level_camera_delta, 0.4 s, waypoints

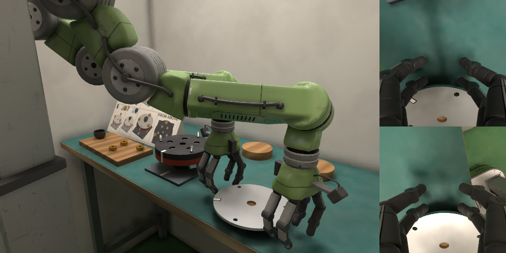R 200 368 456, 0 100 0, -86 0 -51, 49, tips 18 -33 147, 18 33 146, -18 33 146, -18 -33 146. L 79 369 656, -1 100 0, 86 1 51, 49, tips 18 33 147, 18 -33 147, -18 -33 147, -18 33 147. Base. Camera 406, -1 30 95, 100 2 0

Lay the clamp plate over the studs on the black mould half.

R494500510500500500501i500500500m500500500r500500500 L506500489500500500501t500500500i500500500m500500500r500500500 B500500500
